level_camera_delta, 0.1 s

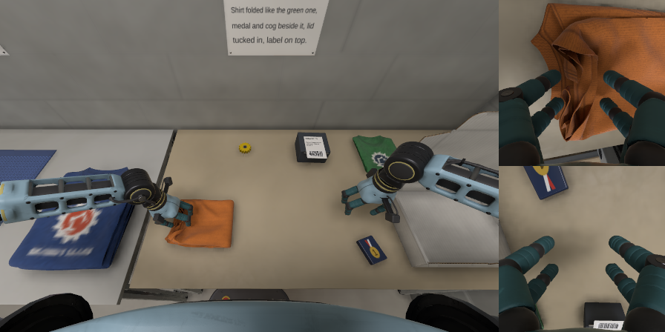R 329 544 240, 0 100 0, -100 0 0, 58, tips 19 -37 131, 19 37 131, -19 37 131, -19 -37 131. L -231 628 232, 18 98 0, 98 -18 0, 45, tips 18 31 131, 19 -30 131, -19 -30 131, -19 30 131. Base. Head 0 54. Camera 670, 0 81 58, 100 0 0

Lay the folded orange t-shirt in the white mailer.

R500500500500500500501t500500500i500500500m500500500r500500500 L496500501501500504505t500502500i500498500m500497500r500503500
